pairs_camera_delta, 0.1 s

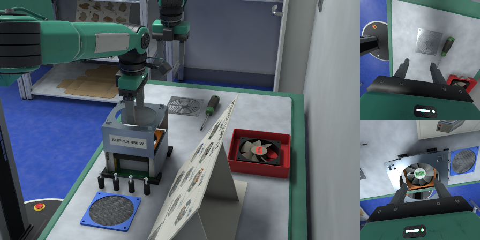R -119 -21 1235, 0 86 51, -22 49 -84, 72. L -28 -198 1487, 0 86 51, 98 11 -19, 58. Base. Camera 795, 0 -86 -52

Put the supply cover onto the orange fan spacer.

R: position x=+0 y=+3 z=+1 rotation rx=+0.5 ry=+0.2 rz=-0.3 grip=+4 | L: position x=+0 y=+0 z=+0 rotation rx=+0.0 ry=+0.0 rz=-0.1 | base forward=+0 left=+0 turn_left=+0.0
